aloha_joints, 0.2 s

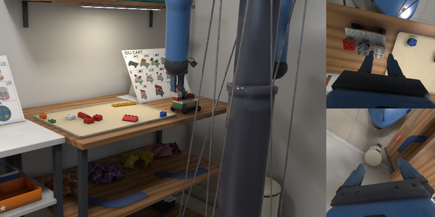R joints 20 -14 122 0 -108 0, 326 -304 115, 0 0 -100, 34 94 0, 94. L joints -24 6 101 0 -107 49, 432 57 116, 0 0 -100, -41 91 0, 39. Torso joints 815. Base. Camera -1282 786 487, 90 -35 -25, -35 -94 4
[-0.425, 0.098, 1.771, -0.003, -1.873, 0.852, 0.42, 0.345, -0.248, 2.124, 0.001, -1.877, -0.001, 1.00, 0.815, 0.000, 0.000, 0.000]

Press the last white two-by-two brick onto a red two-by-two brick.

[-0.369, 0.079, 1.852, -0.003, -1.935, 0.813, 0.42, 0.343, -0.249, 2.124, 0.001, -1.877, 0.000, 1.00, 0.815, 0.000, 0.000, 0.000]
